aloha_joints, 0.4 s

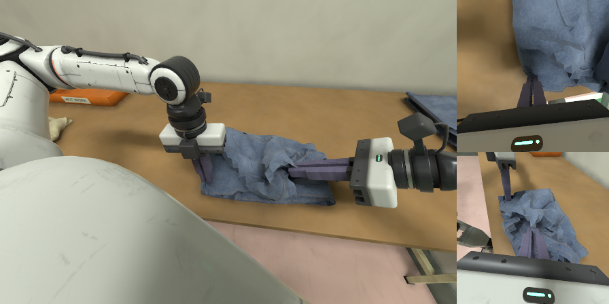R joints 83 43 -82 113 107 -48 -27, 411 34 876, 0 77 -64, 100 0 0, 7. L joints 111 71 -103 140 103 -83 96, 288 224 824, -1 -13 -99, 47 -88 11, 4. Torso joints 218. Base. Head 35 48. Camera 135 45 1186, 55 38 -74, 57 -82 0
[1.941, 1.242, -1.802, 2.451, 1.796, -1.444, 1.673, 0.03, 1.451, 0.750, -1.432, 1.977, 1.874, -0.844, -0.477, 0.06, 0.218, 0.000, 0.000, 0.000, 0.611, 0.837]

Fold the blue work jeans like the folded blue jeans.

[1.946, 1.245, -1.797, 2.450, 1.805, -1.452, 1.671, 0.00, 1.443, 0.792, -1.397, 1.955, 1.931, -0.892, -0.546, 0.06, 0.218, 0.000, 0.000, 0.000, 0.611, 0.837]
